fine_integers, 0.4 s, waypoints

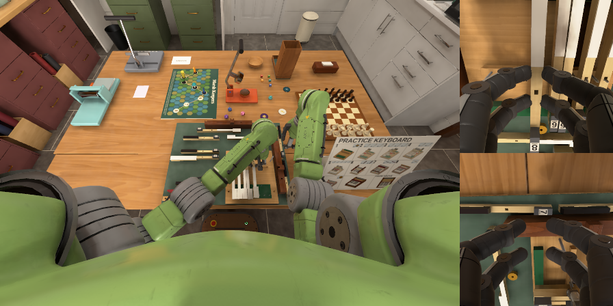R 475 -280 933, 0 0 -100, -100 0 0, 21, tips 18 -18 146, 18 18 147, -18 18 147, -18 -18 147. L 391 -115 886, 1 0 -100, 0 100 0, 7, tips 18 12 146, 18 -11 146, -18 -12 146, -18 11 146. Base. Head 0 63. Camera 96 -2 1565, 45 0 -89, 0 -100 0
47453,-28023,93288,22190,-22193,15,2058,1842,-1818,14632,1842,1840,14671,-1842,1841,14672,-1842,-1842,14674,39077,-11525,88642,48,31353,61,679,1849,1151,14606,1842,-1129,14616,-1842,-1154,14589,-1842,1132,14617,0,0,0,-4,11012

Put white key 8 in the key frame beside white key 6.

47455,-28005,93294,22187,-22191,36,2110,1842,-1827,14634,1842,1872,14681,-1842,1873,14682,-1842,-1873,14683,39050,-11512,87849,-164,31381,83,0,1849,-390,13877,1842,1218,13428,-1842,1074,13494,-1842,-1081,13464,-8,15,2,-1,10983
